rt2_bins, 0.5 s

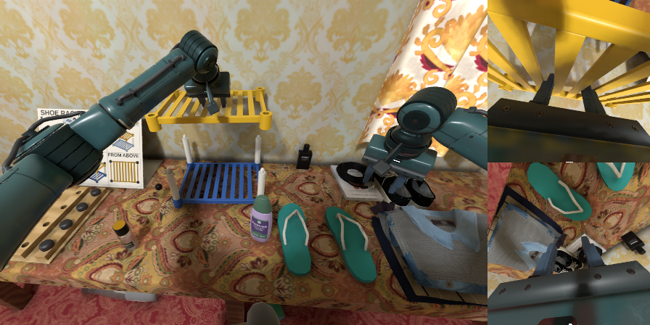R 496 -297 232, 22 -14 -97, 56 83 1, 46. L 696 144 343, 66 5 -75, -8 100 0, 48. Base. Camera 116 7 562, 80 6 -60, 8 -100 0

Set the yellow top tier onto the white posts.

0 128 128 128 128 128 128 149 128 126 70 128 128 126 168 128 128 128
